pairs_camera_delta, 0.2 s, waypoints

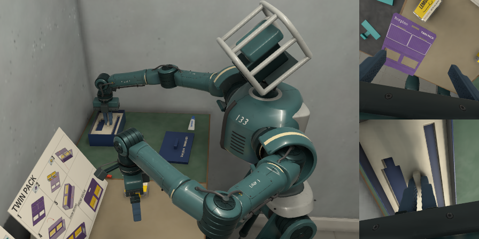R -328 11 1851, 2 84 54, 100 1 -6, 9. L -126 233 1134, 2 84 54, -19 -52 83, 110. Base. Camera 1061, -2 -84 -54

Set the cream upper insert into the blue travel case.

R: position x=+0 y=+3 z=+2 rotation rx=+0.0 ry=+0.0 rz=+0.0 grip=-9 | L: position x=+0 y=+0 z=+0
